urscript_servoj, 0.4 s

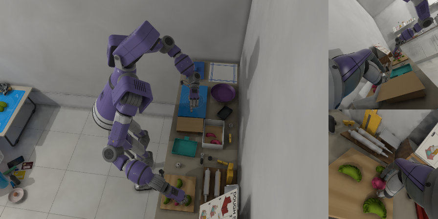R joints -21 29 53 94 59 -54 -21, 191 -600 28, 0 0 -100, 91 -42 0, 40, tips 15 19 124, 24 74 125, 6 74 125, -10 41 66. L joints 91 25 -116 77 6 46 61, 398 -76 126, -22 -60 -77, 9 77 -63, 4, tips 15 -33 124, 15 -61 126, 6 -44 75, -10 -40 66. Torso joints 496. Base. Camera 74 -1239 1631, 8 62 -78, 98 -19 -5
servoj([-0.3671, 0.4991, 0.9260, 1.6371, 1.0215, -0.9394, -0.3702]) # right
rq_move(150) # right
set_thumb([0.015, 0.019, 0.124]) # right
set_index([0.024, 0.074, 0.125]) # right
set_middle([0.006, 0.074, 0.125]) # right
set_ring([-0.010, 0.041, 0.066]) # right
servoj([1.5826, 0.4439, -2.0179, 1.3471, 0.1126, 0.8088, 1.0699]) # left
rq_move(243) # left
set_thumb([0.015, -0.033, 0.124]) # left
set_index([0.015, -0.061, 0.126]) # left
set_middle([0.006, -0.044, 0.075]) # left
set_ring([-0.010, -0.040, 0.066]) # left
set_torso([0.496])
set_base([0.000, 0.000, 0.0000])

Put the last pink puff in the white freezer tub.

servoj([-0.3649, 0.4972, 0.9225, 1.6311, 1.0215, -0.9332, -0.3761]) # right
rq_move(194) # right
set_thumb([0.015, 0.029, 0.124]) # right
set_index([0.024, 0.065, 0.125]) # right
set_middle([0.006, 0.064, 0.125]) # right
set_thumb([0.014, -0.033, 0.124]) # left
set_index([0.015, -0.061, 0.125]) # left
